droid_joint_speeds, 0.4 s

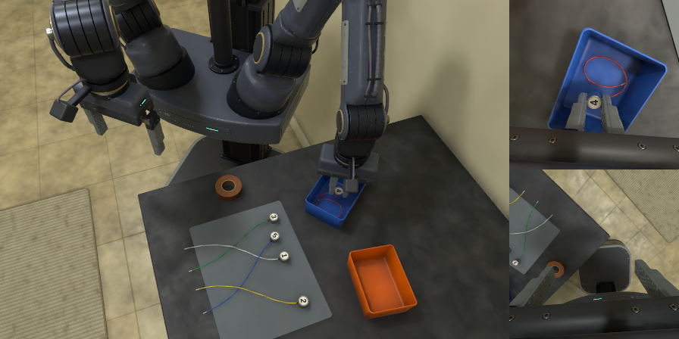R joints -47 38 -11 71 -9 84 40, 443 52 1028, 0 0 -100, 0 -100 0, 110. L joints 30 6 -11 123 -22 40 -18, 271 422 829, 0 0 -100, 14 -99 0, 19. Torso joints 434. Camera 786 437 1567, -54 -23 -81, -38 92 0

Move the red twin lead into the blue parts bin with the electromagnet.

[0.00, 0.00, 0.00, 0.00, 0.00, 0.00, 0.00, 0.00, 0.01, 0.03, 0.00, 0.00, 0.00, -0.02, 0.00, 0.72, 0.000]
